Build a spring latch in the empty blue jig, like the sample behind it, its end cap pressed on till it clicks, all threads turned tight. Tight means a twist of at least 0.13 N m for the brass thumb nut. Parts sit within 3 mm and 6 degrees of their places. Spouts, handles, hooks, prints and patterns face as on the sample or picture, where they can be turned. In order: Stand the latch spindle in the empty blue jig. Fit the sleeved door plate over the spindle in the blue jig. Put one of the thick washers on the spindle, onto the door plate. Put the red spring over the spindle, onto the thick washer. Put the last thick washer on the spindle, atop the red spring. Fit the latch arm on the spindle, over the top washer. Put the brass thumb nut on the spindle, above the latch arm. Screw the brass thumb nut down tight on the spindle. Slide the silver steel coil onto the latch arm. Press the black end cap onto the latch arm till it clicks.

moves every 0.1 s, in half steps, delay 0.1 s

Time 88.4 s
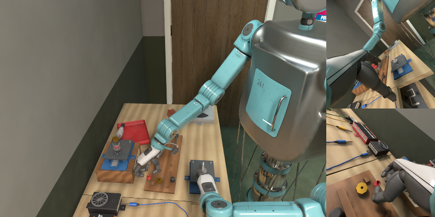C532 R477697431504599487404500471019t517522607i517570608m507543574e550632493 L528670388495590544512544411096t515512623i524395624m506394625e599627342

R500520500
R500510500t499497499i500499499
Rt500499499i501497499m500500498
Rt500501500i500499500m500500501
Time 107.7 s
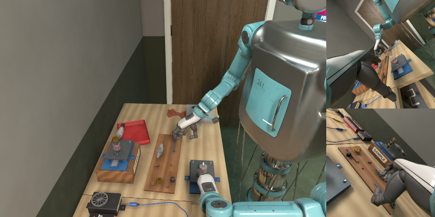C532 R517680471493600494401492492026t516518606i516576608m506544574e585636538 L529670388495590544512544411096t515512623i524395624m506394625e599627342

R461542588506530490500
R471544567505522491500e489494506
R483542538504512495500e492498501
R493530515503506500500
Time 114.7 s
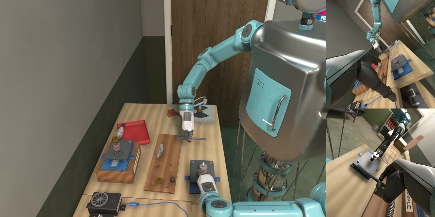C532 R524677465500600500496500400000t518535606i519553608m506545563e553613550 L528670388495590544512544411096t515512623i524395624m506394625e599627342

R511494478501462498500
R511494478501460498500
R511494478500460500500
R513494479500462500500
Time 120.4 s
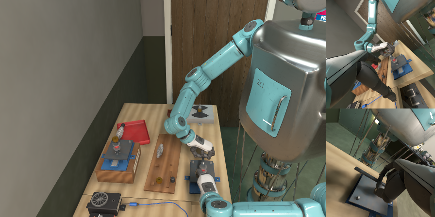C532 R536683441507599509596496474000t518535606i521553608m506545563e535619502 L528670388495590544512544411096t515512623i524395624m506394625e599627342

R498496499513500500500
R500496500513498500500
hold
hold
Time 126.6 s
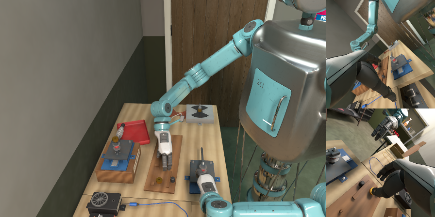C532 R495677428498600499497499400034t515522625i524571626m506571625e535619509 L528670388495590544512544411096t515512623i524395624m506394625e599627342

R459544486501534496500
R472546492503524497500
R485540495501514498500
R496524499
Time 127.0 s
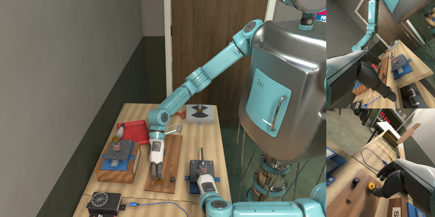C532 R489686426501600500479500402034t515522625i524571626m506571625e536620502 L528670387495590544512544411096t515512623i524395624m506394625e599627342

hold
hold
R500514500500500503500
R500526500500502503500
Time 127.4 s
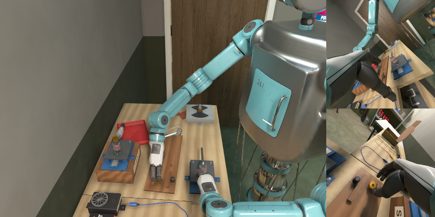C532 R489688426500600500478500402034t515522625i524571626m506571625e537621502 L528670388495590544512544411096t515512623i524395624m506394625e599627342

R500532500
R500530500
R500526500
R500520500
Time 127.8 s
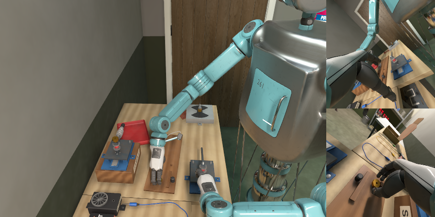C532 R489694426499600500477500403034t515522625i524571626m506571625e538622499 L528670388495590544512544411096t515512623i524395624m506394625e599627342

hold
R500504500
hold
R500500500
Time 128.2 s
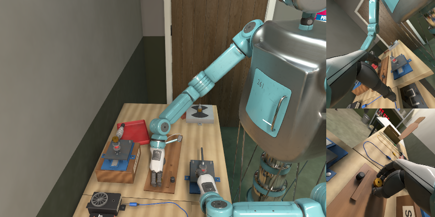C532 R489696426499600500477500403034t515522625i524571626m506571625e539623498 L528670388495590544512544411096t515512623i524395624m506394625e599627342

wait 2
Rt500503500i500496500m500497500
Rt500505500i500494500m500495500
Rt500505500i500494500m500495500
Rt500505500i500494500m500495500
Rt500505500i500494500m500495500
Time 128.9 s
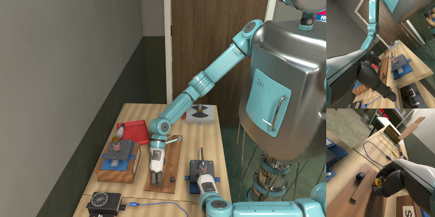C532 R489696426499600500477500403024t515527625i524566626m506566626e539623498 L528670388495590544512544411096t515512623i524395624m506394625e599627342

Rt500502500i500498500m500495500
Rt500500499m500494499
Rt501505499i500496499m500499499
Rt501510497i499494498m500498498
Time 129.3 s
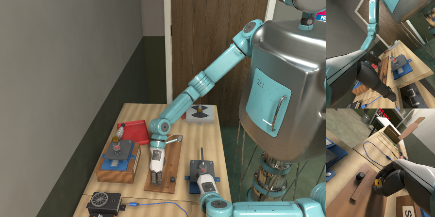C532 R489695426499600500477500403022t515526625i524564626m506562626e539623498 L528670388495590544512544411096t515512623i524395624m506394625e599627342

Rt501509498i499495499m500500499
Rt501509498m500498499
R500494500i499495499m500497499
R500488500i499494498
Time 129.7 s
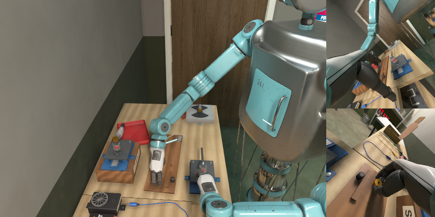C532 R489696426499600500477500403020t515528624i524563626m506563625e539623498 L528670388495590544512544411096t515512623i524395624m506394625e599627342

R500480500t501509498
R500474500
R500470500
R500472500
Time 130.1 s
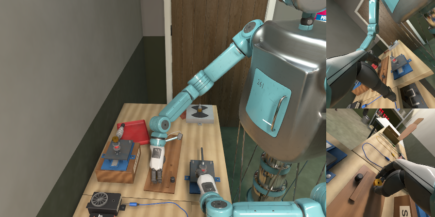C532 R489692426499600500477500403020t515528624i524563626m506563625e538622500 L528670388495590544512544411096t515512623i524395624m506394625e599627342

R498482499t501510498m500496499
R500494500t501511497i499493498
Rm500496498
hold
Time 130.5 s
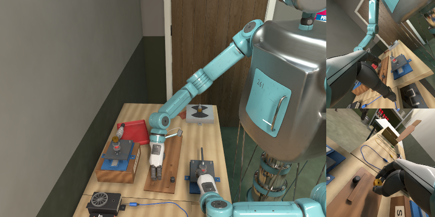C532 R489688426499600500477500403020t515528624i524563626m506563625e537621502 L528670388495590544512544411096t515512623i524395624m506394625e599627342

hold
R514490502499490502500e497496516
R531482503499478504500e498496530
R542474507498470506500
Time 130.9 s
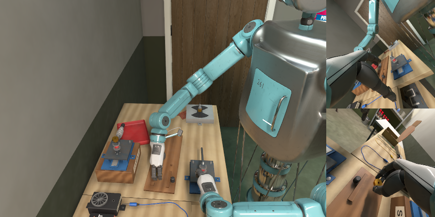C532 R491687426498600500482499402019t515529624i524563626m506563625e537621505 L528670387495590544512544411096t515512623i524395624m506394625e599627342

R547474507496466507500
R549472505496464505500
R549472505497464503500
R550474506499464504500
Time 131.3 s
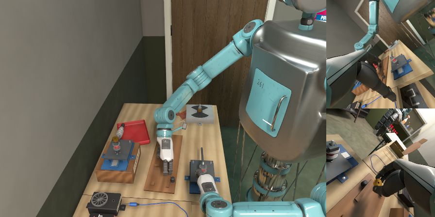C532 R500681427494600496506497400019t515529624i524563626m506563625e537621511 L528670388495590544512544411096t515512623i524395624m506394625e599627342

R550474506499464504500
R550476506499462502500
R549476505500462500500
R549478505501464498500
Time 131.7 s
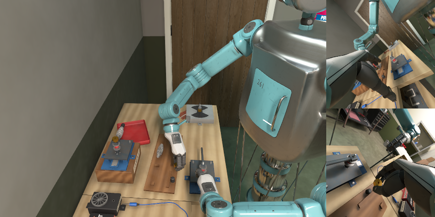C532 R511676428493600494532496405019t515529624i524563626m506563625e537619515 L528670388495590544512544411096t515512623i524395624m506394625e599627342

R547476504504464498500
R547478507504464498500
R549480505505464497500
R547482504507464495500
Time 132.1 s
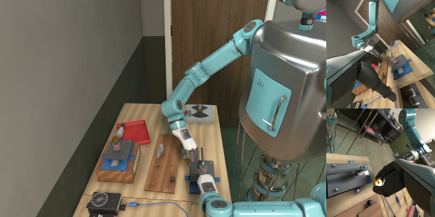C532 R521672429495600494556498417019t515529624i524563626m506563625e535618514 L528670388495590544512544411096t515512623i524395624m506394625e599627342

R546482502507464495500
R547486504508466494500
R544490504508468494500
R534504503507474495500
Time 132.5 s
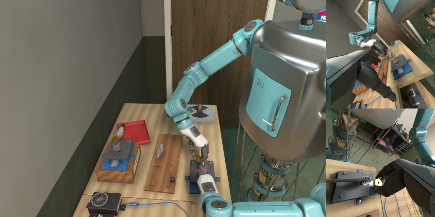C532 R531668430499600499575500434019t515529624i524563626m506563625e534617510 L528670388495590544512544411096t515512623i524395624m506394625e599627342

R520518501504484495500
R510516501503494497500
hold
hold
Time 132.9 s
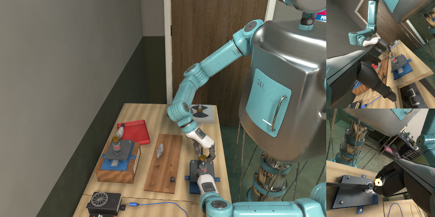C532 R535671431502600501581500442019t515529624i524563626m506563625e534617508 L528670388495590544512544411096t515512623i524395624m506394625e599627342

R500500500500500500500
hold
R498502499503500500500
R498508499506500500500
R498514499506500500500
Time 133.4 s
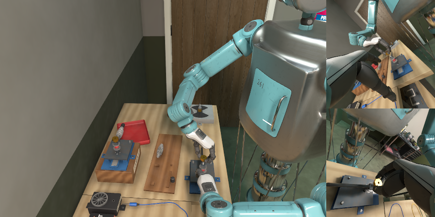C532 R535671431502600503581501442019t515529624i524563626m506563625e534617507 L528670388495590544512544411096t515512623i524395624m506394625e599627342

R500516497
R501516498
R500514500
R500512500
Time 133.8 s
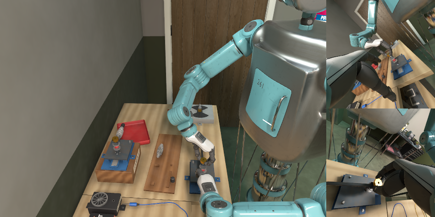C532 R535674430502600505581501442019t515529624i524563626m506563625e534618506 L528670388495590544512544411096t515512623i524395624m506394625e599627342

hold
hold
hold
R499500502500544500500e507504541
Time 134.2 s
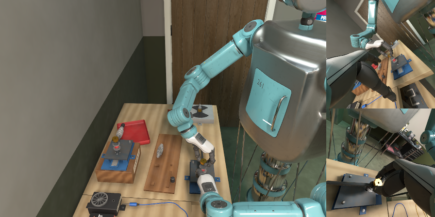C532 R535675430502600505581501442019t515529624i524563626m506563625e535618505 L528670388495590544512544411096t515512623i524395624m506394625e599627342

R497500500500590500500
R499500502500612500500
R499502502499614502500
R499502502499614502500
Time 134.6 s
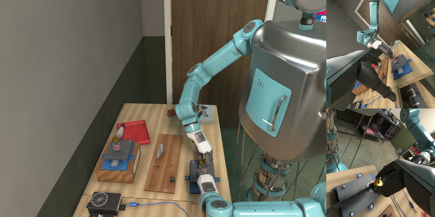C532 R534675430504600503524502403019t515529624i524563626m506563625e541622521 L529670388495590544512544411096t515512623i524395624m506394625e599627342

R499500502500614500500e575552533
R499500502500616500500
R499500502499616502500
R499500502499616502500
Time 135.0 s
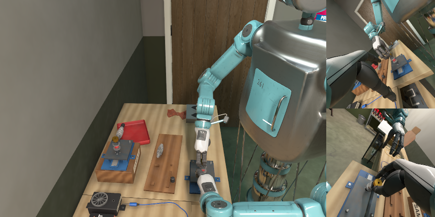C532 R534675430505600499446502416019t515529624i524563626m506563625e558634523 L528670388495590544512544411096t515512623i524395624m506394625e599627342

R499500502500616503500
R499500502502616501500
R502500501502608501500
R502500501502570501500i499492498m500497500e545516436
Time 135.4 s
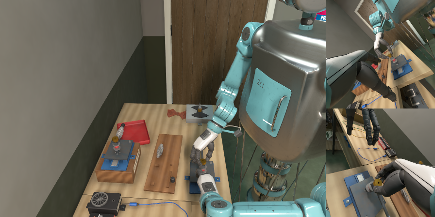C532 R534675431503600495402501480019t515529624i524563626m506563625e577644507 L529670388495590544512544411096t515512623i524395624m506394625e599627342

R502500501502530501500
hold
hold
hold
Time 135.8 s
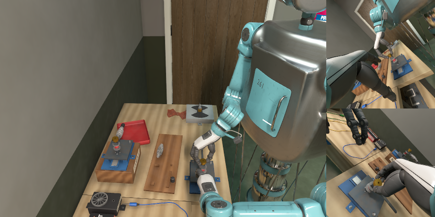C532 R534675431501600495400501493019t515529624i525562626m506563625e579645504 L528670388495590544512544411096t515512623i524395624m506394625e599627342

Rt501506499i499496499m500498499 Lt500495501i500509501m500506500
Rt500501500i500501500m500499500 Lt500490501i500514501m500511500
Rt500499500m500501500 Lt500488501i500514501m500512500
Rt500499500i500502500m500502500 Lt500487500i500511500m500512500
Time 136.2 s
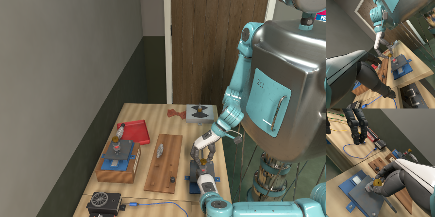C532 R534675431501600495400501493021t514527625i525564626m506563626e579645504 L528670388495590544512544411083t515503624i524407626m506403625e599627342

Rt500498500i500502500m500503500 Lt500488500i500511500m500512500
Rt500498500i500503500m500504500 Lt500488500i500511500m500512500
Rt500494500i499507500m500506500 Lt500487500i500511500m500512500
Rt500496500i499505500 Lt500488500i500512500m500512500
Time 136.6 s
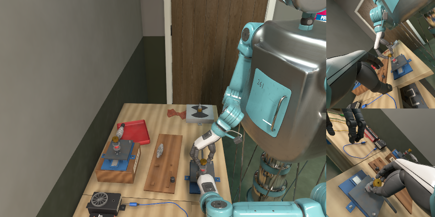C532 R534675431501600495400501493026t514525624i525566626m506567625e579645504 L528670388495590544512544411058t515491624i524419626m506416625e599627342

Rt501499500 Lt500490500i500505500m500512500
Lt500492500i500505500m500505500
Lt500498500m500504500
Ri500500499 Lt500497500
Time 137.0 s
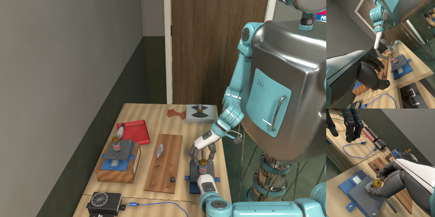C532 R534675431501600495400501493032t515523624i524570626m506571625e579645504 L528670388495590544512544411037t515479624i524427626m506427625e599627342

Lt500494499i499505499m500505499
Lt500499500i500501500m500501500
R500490500
R500472500 Lt500502500
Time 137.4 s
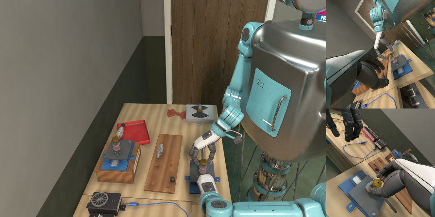C532 R534675431501600496400501493032t515523624i524570625m506571625e579645503 L528670388495590544512544411031t515476624i524430625m506430625e599627342

R501464511492502501500 Lt500501500i500499500
R502474531479506503500
R506490548471510506500
R507500553467512508500
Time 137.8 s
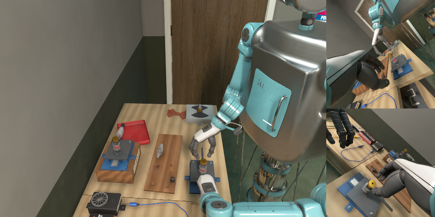C532 R534670434500599486400499495032t515523624i524570625m506571625e580645507 L528670387495590544512544411033t515477624i524429626m506430625e599627342

R505506555464512508500
R507510553464512508500e544472605
R508510555464512508500e544464599
R508510555464512508500
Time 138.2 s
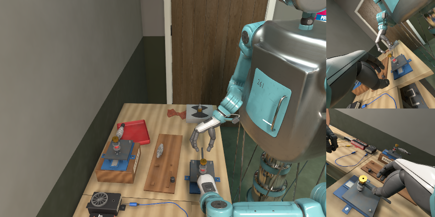C532 R536671446490591459400492506032t515523624i524570625m506571625e592639532 L528670388495590544512544411033t515477624i524429626m506430625e599626342

R507512553464512508500
R507516553464512508500
R508522546468510507500
R505526534475506505500
